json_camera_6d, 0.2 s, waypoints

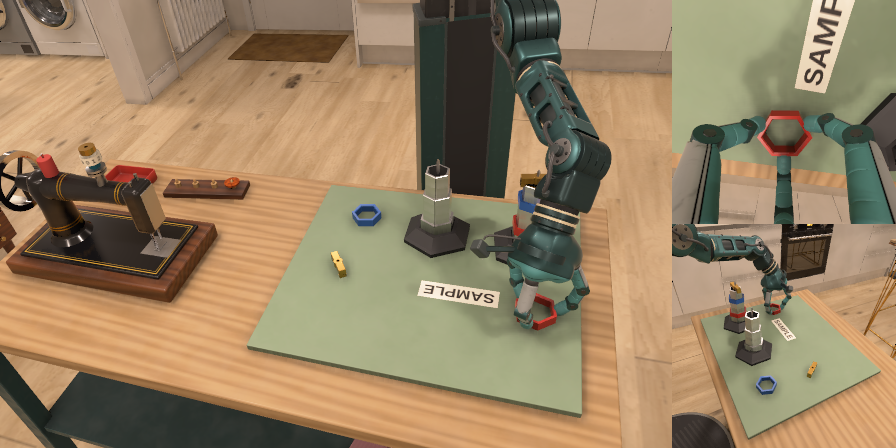R 310 128 862, 11 77 63, 61 -55 56, 51, tips 0 -33 152, 30 17 152, -29 17 152. Base. Camera 713, -11 -76 -64
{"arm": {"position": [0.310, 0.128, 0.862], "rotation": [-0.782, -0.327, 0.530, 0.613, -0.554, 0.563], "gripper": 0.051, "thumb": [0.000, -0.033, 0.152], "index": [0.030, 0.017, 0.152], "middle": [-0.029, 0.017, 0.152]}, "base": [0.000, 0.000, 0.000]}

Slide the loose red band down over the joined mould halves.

{"arm": {"position": [0.303, 0.105, 0.853], "rotation": [-0.779, -0.329, 0.533, 0.617, -0.552, 0.561], "gripper": 0.036, "thumb": [0.000, -0.009, 0.143], "index": [0.001, 0.000, 0.137], "middle": [-0.001, 0.001, 0.137]}, "base": [0.000, 0.000, 0.000]}
